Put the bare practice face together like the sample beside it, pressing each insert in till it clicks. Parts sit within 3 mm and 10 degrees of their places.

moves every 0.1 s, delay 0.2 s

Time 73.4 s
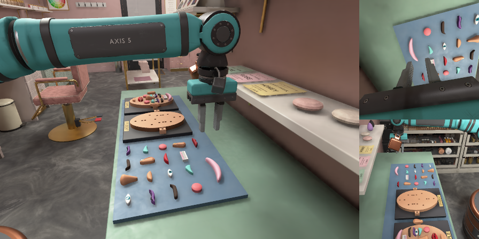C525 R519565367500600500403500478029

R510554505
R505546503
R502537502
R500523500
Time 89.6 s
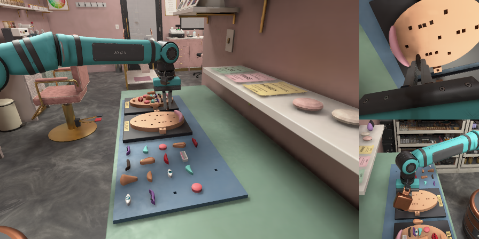C525 R486585456500600500402500482010

R500514499
R499507499
hold
hold
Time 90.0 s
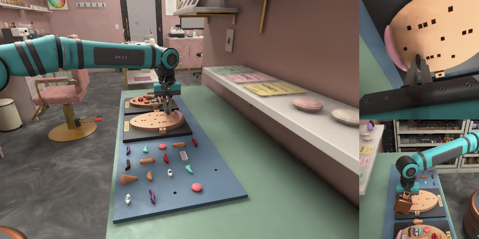C525 R486591456500600500402500482010

hold
R499506499
R499512499
R499513499
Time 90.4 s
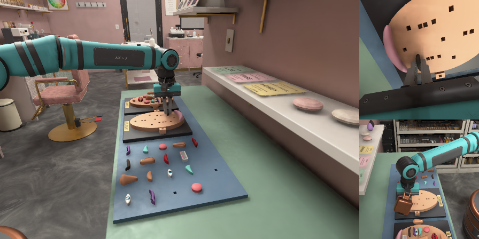C525 R485591456500600500402500482010

R499510498
R499505498
R499500498499500501510
R499499499500500500506
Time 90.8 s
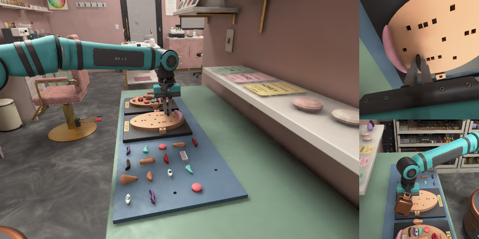C525 R486592456501600500402501482010

R499497499500500500500
hold
hold
R499498499
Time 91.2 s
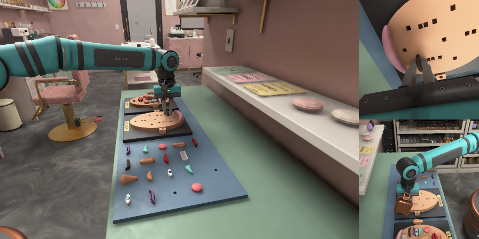C525 R485592456500600500402500482016

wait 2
R499490499
R499482497
R496477487
R491480473500499500506
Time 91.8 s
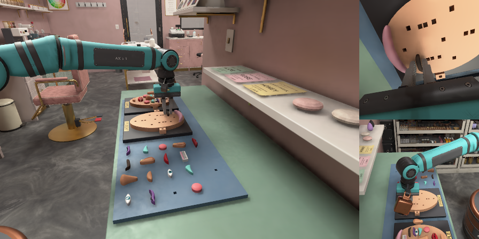C525 R485591456500600500402500482016

R486486458
R483491447500498500500
R481495440
R481498438500498500500
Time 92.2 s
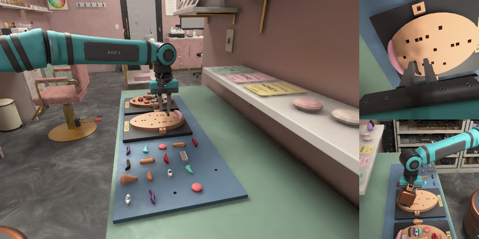C525 R482585447500600500402500481022

R480498438
R481499437
R481498437500499500500
R480499437500498500500
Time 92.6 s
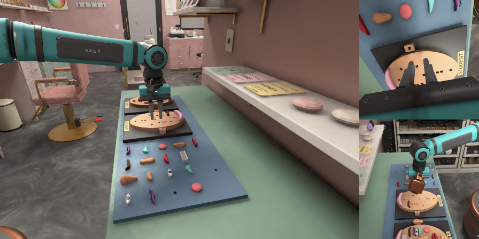C525 R475585426500600500402500479022

R480499438
R480501438499498500500
R481504438
R481508439499498500500
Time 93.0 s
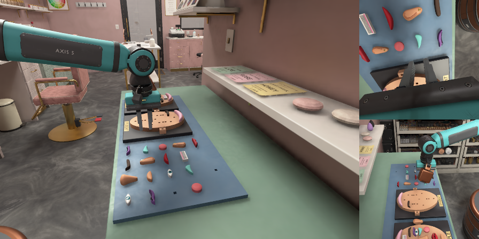C525 R468585404500600501403500477022

R482513444
R484516452
R489519465500499500500
R493518477
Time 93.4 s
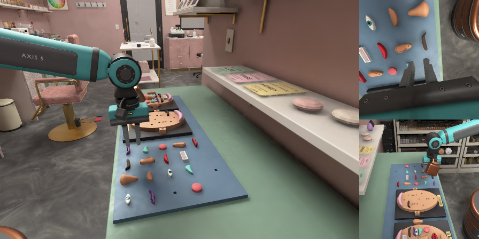C525 R460589382500600500403500475022

R496512489
hold
R499500499
hold
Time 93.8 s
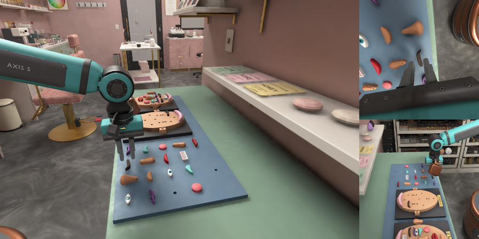C525 R459594376500600500403500474022

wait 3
R499499500
hold
hold
R500507500
R500514500
R500517500
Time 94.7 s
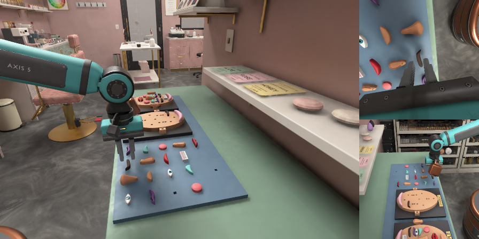C525 R459595377500600500403500474022

R499513500
R498507499
hold
hold
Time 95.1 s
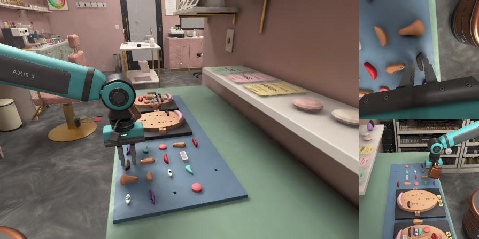C525 R459600377500600500403500474022

hold
R500499500500500500479
hold
hold
hold
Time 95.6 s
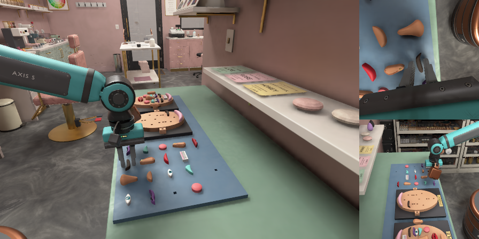C525 R459601377500600500403500474019

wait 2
R499489499
R500479500
R502468506
R505464513
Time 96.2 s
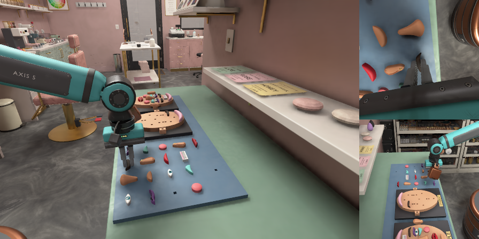C525 R459600377500600500403500474010

R512464527
R518468538
R523476549
R525484553
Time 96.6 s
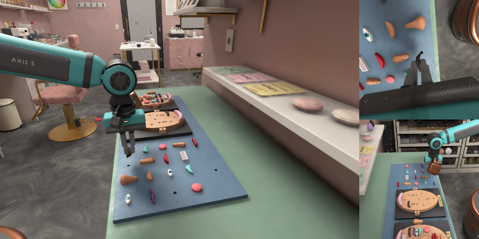C525 R461589381500600500403500474009

R525490556
R525495556
R526497556
R526499556
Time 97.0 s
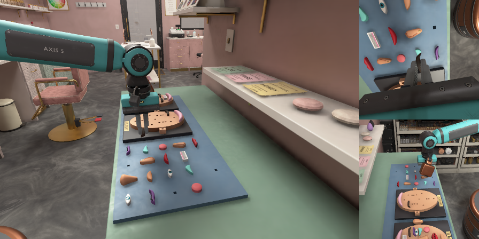C525 R470582398500600500403500474010

R526499555
R525500555
R523501550
R521503545
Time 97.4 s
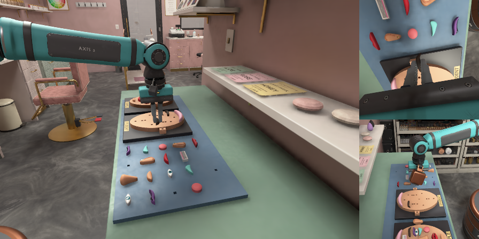C525 R480582418500600500403500474010

R516506534
R511507524
R506505512
hold
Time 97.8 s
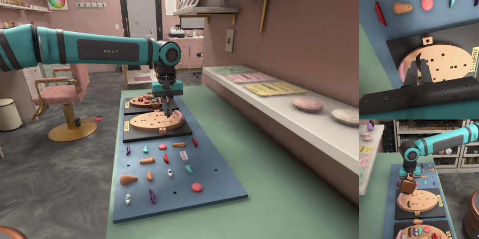C525 R488583434500600500403500474009

hold
R499498499
hold
R499500500
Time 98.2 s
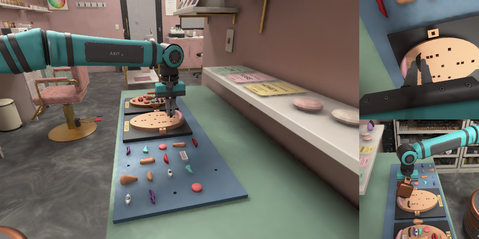C525 R490585438500600500403500474009

R499507499
R499514499
R499516499
R499514499
hold
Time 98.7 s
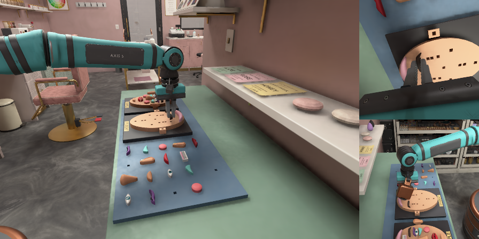C525 R490588438500600500403500474009

hold
hold
R499499499
hold
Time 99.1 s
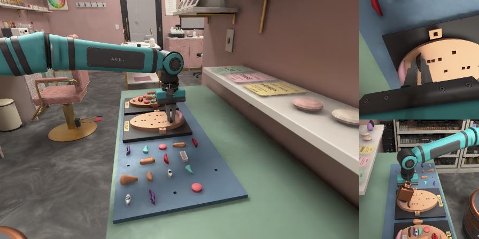C525 R490591438500600500403500474010

R499500499
R499506499
R499512499
R499512499
R499511500
R499506500
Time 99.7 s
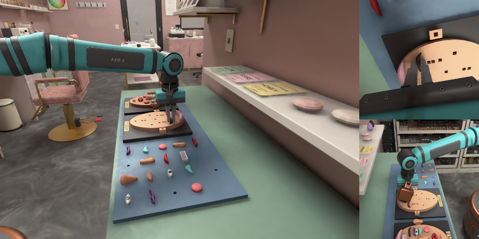C525 R490592437500600500403501474009

R499501500500500501510
R499500500500500501505
hold
hold
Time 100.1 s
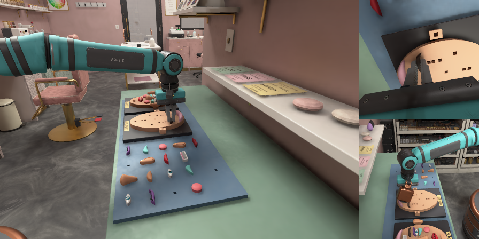C525 R490592438500600500403500474010

hold
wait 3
R500497498
hold
hold
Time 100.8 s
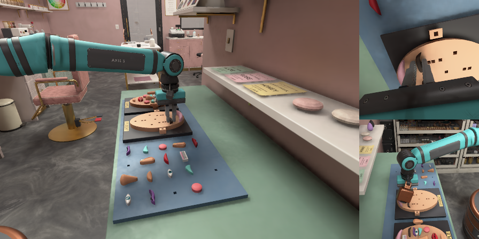C525 R490593438500600500403500474015

hold
R499490499
R499482497
R502477487
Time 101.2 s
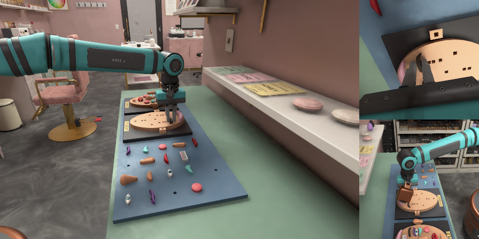C525 R490592438500600500403500474015

R505479474500500499512
R510485459
R512491448500501500500
R515496441
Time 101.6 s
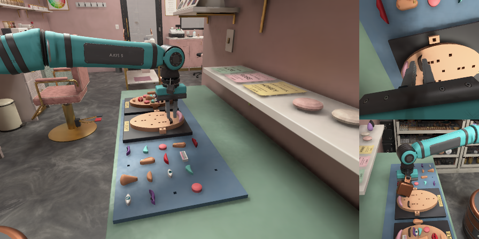C525 R491586432500600500403500474026

R516498439
R515498438
R515498438
R515500438
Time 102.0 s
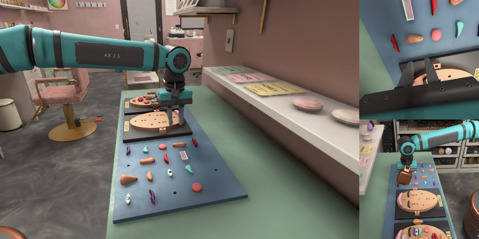C525 R496585412500600500403500475027

R516502439500501500500
R515505439
R515508440
R513513445499501500500
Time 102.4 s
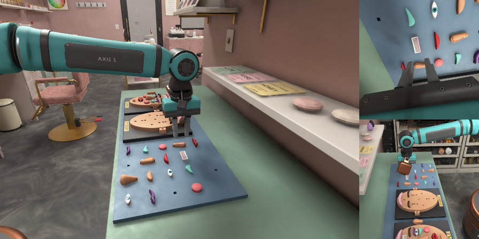C525 R501585391500600501403500475027

R511516453
R508518467
R505517479
R502512489
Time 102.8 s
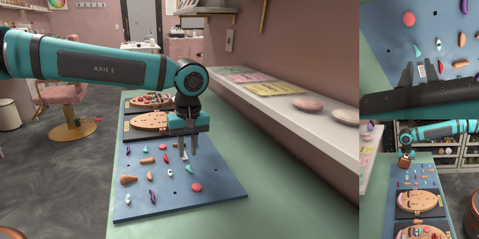C525 R505591371500600500403500476027

hold
R499500499
hold
hold
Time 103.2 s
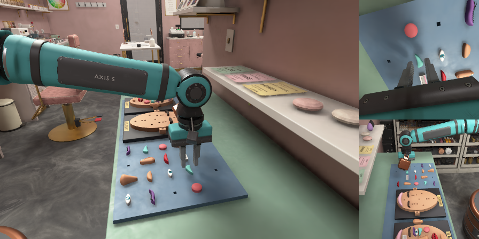C525 R506595369500600500403500476027

hold
hold
R499499500
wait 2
R499506500
R499513500
R499517500
R499514500
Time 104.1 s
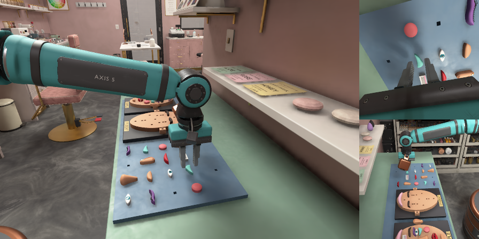C525 R506596369500600500403500476027

R499507500
hold
hold
hold
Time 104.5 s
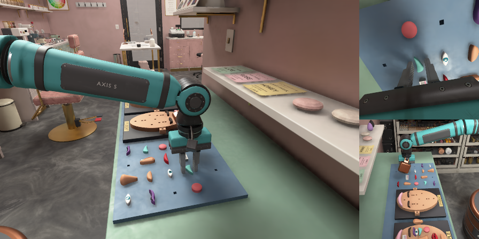C525 R506601369500600500403500476027

R499499499500500499474
hold
hold
hold
hold
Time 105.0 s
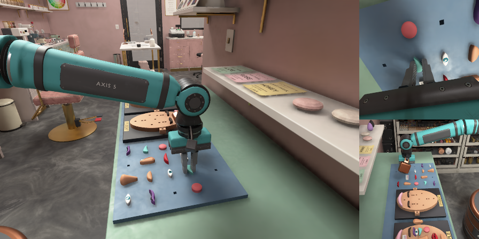C525 R506601369500600500403500476015

hold
R499489500
R499479501
R496467507
R492461517
R485462532
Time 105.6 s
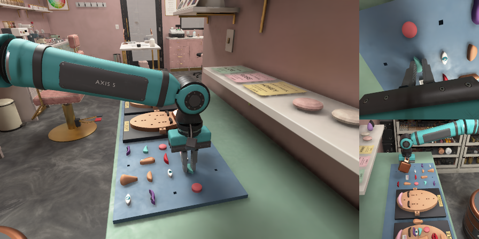C525 R506598369500600500403500476015

R479467546
R475476556
R474485561
R473492563
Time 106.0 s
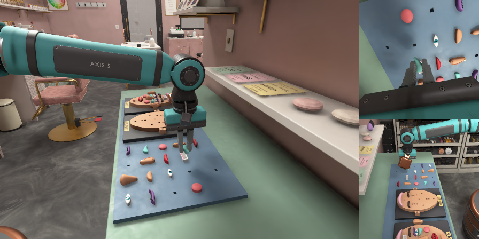C525 R502586379501600500403500476015

R472496563
R472497563
R472498563
R472499563
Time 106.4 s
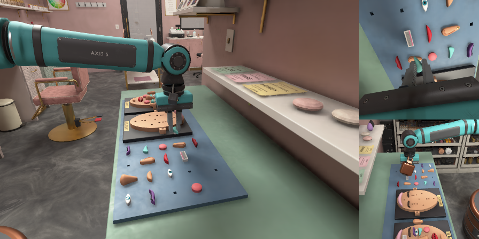C525 R494582401500600499403500477015

R472499563
R472499563
R472499562
R474500558
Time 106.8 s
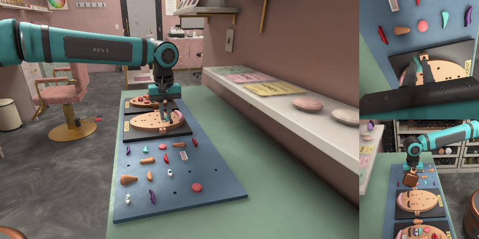C525 R485582423501600499403500477015

R476502552
R481505541
R486507530
R492506516
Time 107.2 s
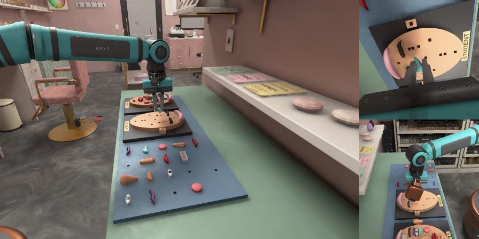C525 R476583445501600499403500476015

hold
hold
hold
hold
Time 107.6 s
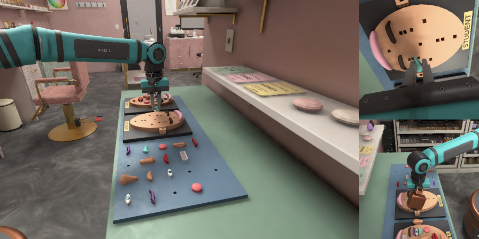C525 R473585453500600499403500477015

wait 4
R499506499
R499513499
R500517499
R499514499
R499508499
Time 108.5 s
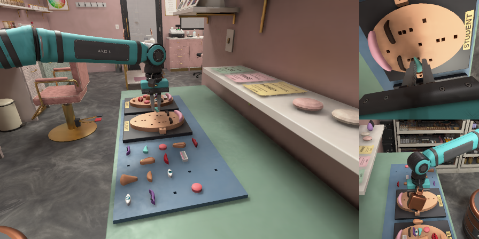C525 R473587453500600500403500476015

R499502499
hold
hold
R499506499
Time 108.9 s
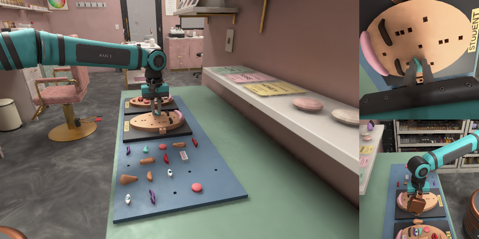C525 R473591453500600500403500476015

R499512499
R499513499
R499510499
R499505499
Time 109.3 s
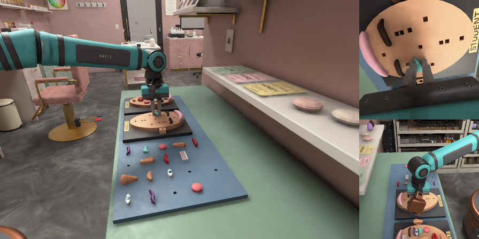C525 R473592453501600500403501476015

R499500499499500501510
R499499499499500501506
hold
hold
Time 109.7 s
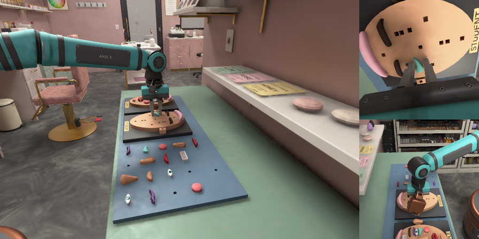C525 R473593453500600500403500476025

hold
hold
hold
R500490499
R500482497
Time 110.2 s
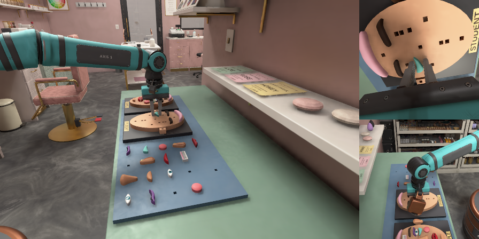C525 R473592453500600500403500476020

R499477487
R498479474500501499506
R497485458
R496491447500501500500
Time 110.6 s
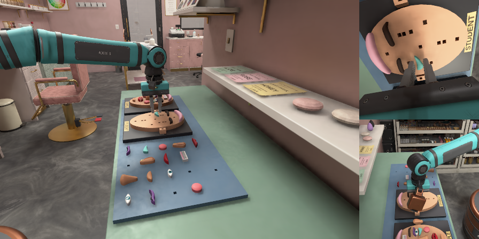C525 R473587451500600500403500476022

R496496441
R496498439
R496498438500501500500
R496498437
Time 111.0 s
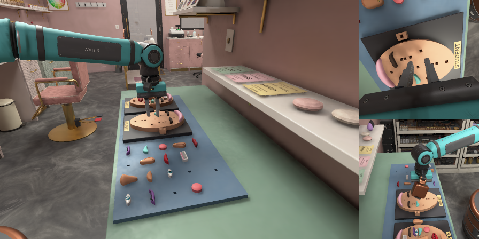C525 R472585433500600500403500477026

R495500437
R496503440
R496511448
R497519458500501500500
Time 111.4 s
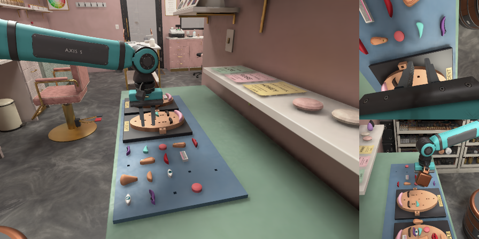C525 R470585412500600500402500478026

R498524473
R499523485
R499514494
R499506497
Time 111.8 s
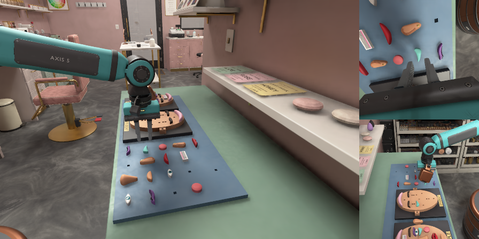C525 R469592398500600501402500479026

hold
hold
hold
R499506499
R499513499
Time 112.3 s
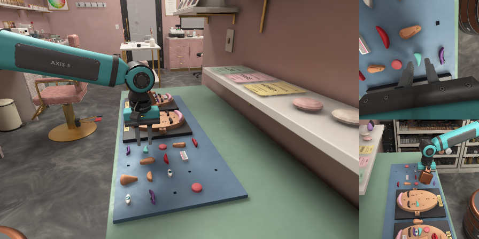C525 R469595397500600500402500479026

R499516499
R500513500
R499507500
hold
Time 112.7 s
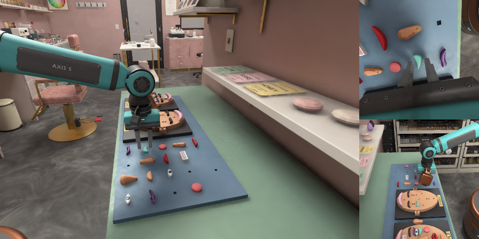C525 R468599397500600500402500479026

R499500499
hold
hold
R499498499500500500474
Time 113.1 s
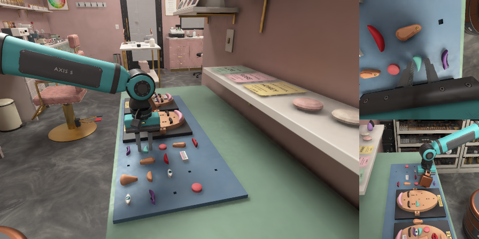C525 R468601397500600500402500479026

R499498499
hold
hold
hold
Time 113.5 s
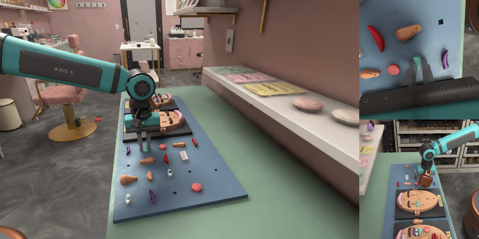C525 R468601397500600500402500479014

hold
R499489499
R500478500
R500465504
R502458511
R505458527
R508464542
